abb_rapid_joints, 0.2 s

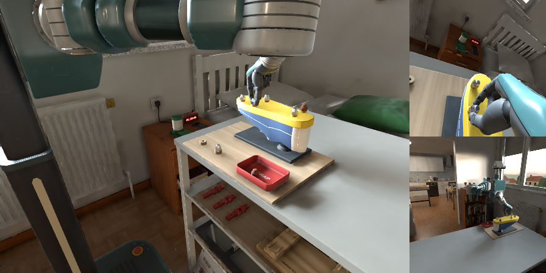R joints 91 67 -98 104 109 -51 -36, 508 -201 161, -1 0 -100, 44 90 0, 4, tips 14 33 124, 16 60 125, 7 44 63, -10 41 57, -22 41 52. Torso joints 691. Base. Camera -50 -673 397, 54 71 -45, 79 -62 -4
MoveAbsJ [90.8,67.5,-98.4,104.2,109.3,-50.9,-35.8], vmax, fine, tool0;
g_MoveTo 3.9;
Set_thumb [14.5,33.2,124.0];
Set_index [16.4,60.3,125.4];
Set_middle [6.7,43.9,63.3];
Set_ring [-9.7,41.4,56.9];
Set_little [-21.6,41.4,51.5];
Set_torso [690.7];
Set_base [0.0,0.0,0.0];

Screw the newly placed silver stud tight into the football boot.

MoveAbsJ [93.0,70.3,-101.2,112.2,90.4,-45.1,-3.8], vmax, fine, tool0;
g_MoveTo 0.0;
Set_thumb [17.2,49.0,118.9];
Set_index [18.6,43.6,119.3];
Set_middle [6.7,44.9,62.4];
Set_ring [-10.6,42.4,55.9];
Set_little [-21.3,41.6,51.2];
Set_base [-0.1,-0.1,0.0];
